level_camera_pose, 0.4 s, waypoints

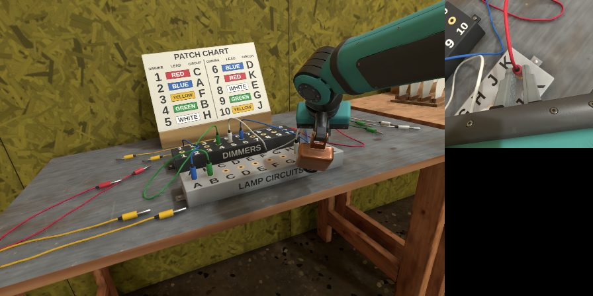R 238 232 605, 25 76 60, 92 0 -39, 12. Camera 312, -4 36 93, 99 11 0
R560558401525576560592500461012

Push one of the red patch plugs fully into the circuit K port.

R560561401526576560592500461000
